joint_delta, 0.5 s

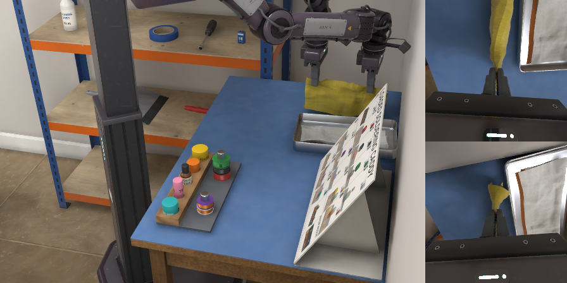R joints 38 -1 -6 44 -16 -81 63, 623 -173 897, 1 -1 -100, -66 -75 0, 2. L joints 72 -11 -114 46 -62 1 109, 497 -63 894, 1 -1 -100, -67 -75 0, 2. Torso joints 906. Base. Camera -331 -1544 1755, 26 80 -54, 94 -34 -4

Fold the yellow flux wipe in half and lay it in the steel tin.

R489503499531494484499501 L511515516537495481524501 B500500500
